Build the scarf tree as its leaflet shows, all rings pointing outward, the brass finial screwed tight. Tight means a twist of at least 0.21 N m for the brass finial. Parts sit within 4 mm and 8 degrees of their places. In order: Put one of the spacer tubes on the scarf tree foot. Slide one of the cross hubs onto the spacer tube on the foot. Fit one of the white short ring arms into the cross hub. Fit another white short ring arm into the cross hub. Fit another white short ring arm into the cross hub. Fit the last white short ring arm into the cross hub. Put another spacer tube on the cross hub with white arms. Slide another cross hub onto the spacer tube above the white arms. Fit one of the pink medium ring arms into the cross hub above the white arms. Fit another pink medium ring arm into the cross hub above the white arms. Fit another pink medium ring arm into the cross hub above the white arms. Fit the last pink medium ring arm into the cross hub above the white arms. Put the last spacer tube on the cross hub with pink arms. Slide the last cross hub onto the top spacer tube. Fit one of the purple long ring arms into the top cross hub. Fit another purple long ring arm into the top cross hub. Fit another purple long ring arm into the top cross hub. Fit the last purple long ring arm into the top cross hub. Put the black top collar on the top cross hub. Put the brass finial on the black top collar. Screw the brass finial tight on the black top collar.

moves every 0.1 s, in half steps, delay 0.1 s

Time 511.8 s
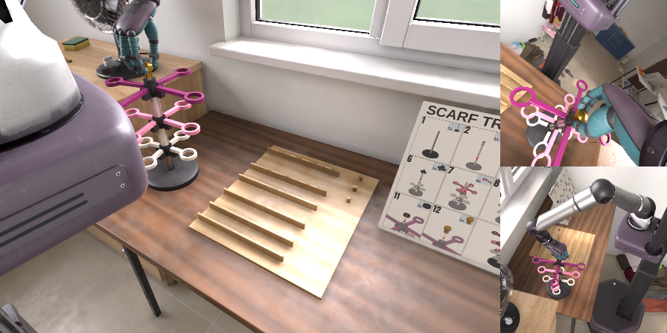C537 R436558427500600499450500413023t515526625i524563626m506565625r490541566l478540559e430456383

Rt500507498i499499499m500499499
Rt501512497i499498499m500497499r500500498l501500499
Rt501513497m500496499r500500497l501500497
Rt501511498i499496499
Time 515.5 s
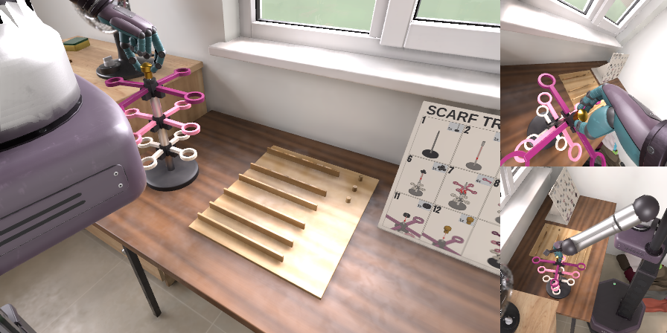C537 R436558428500600501600500494020t515528624i523562625m506564625r490543556l478542551e389452358

R503498495499622502500
R503498495499620502500
R503500495497614501500
R503500495497598501500
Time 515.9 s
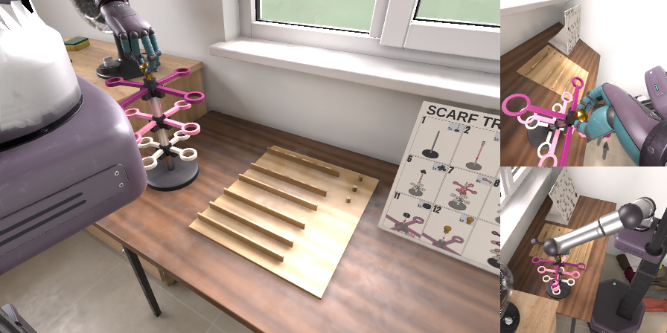C537 R436558428500600501572501430020t515527624i523562625m506564625r490543556l478542551e394461370

R501498494499574502500
R500498496499548502500
hold
R502498496499510502500
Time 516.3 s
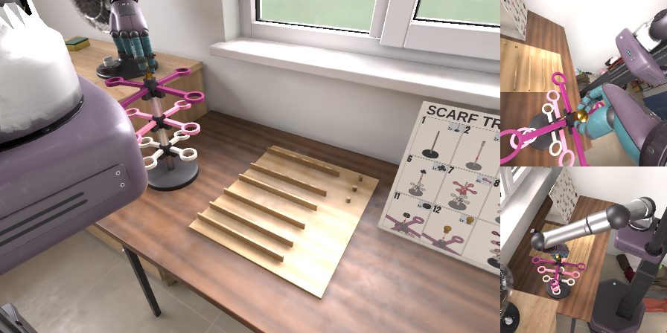C537 R436558427500600500531500405020t515527624i523562625m506563625r490543556l478542551e400466378

hold
hold
Rt499511497m500496498
Rt500504499i500498499m500498499
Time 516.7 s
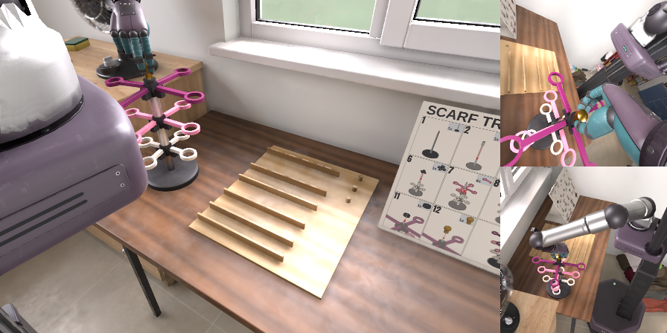C537 R436558427500600499526499403021t515526624i523562625m506563625r490543556l478542551e402466379

Rt500499500i500501500m500501500
Rt500497500i500503500m500503500
Rt500496500i500506500m500506500
R501500498m500505500
Ri500504500
Rt500501500i500503500r500497503l500499501
